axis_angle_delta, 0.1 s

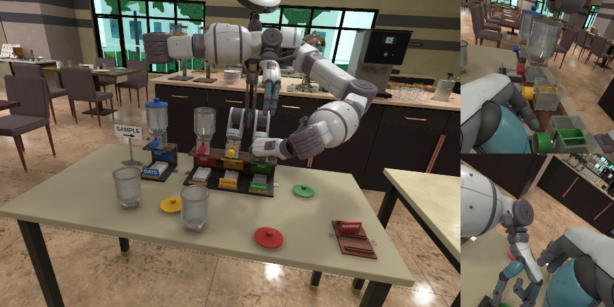R 590 121 1101, 2 0 -100, 100 4 2, 112, tips 21 -8 153, 30 124 154, 6 124 155. L 635 117 912, -71 -5 -70, -5 100 -2, 25, tips 22 -26 153, 22 -89 155, 9 -55 83. Base. Camera 1546 116 1316, -91 -13 -41, -16 98 6

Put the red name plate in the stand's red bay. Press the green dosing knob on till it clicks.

right position: 0.0 0.0 0.0; gripper: 11.2; thumb: 0.0 0.0 0.0; index: 0.0 0.0 0.0; middle: 0.0 0.0 0.0
left position: 2.5 1.3 1.5; rotation: 0.17 -0.96 0.22 2.3; gripper: 3.2; thumb: 0.0 0.4 0.0; index: -0.1 -0.5 0.0; middle: 0.0 0.0 0.7
base: 0.0 0.0 0.0
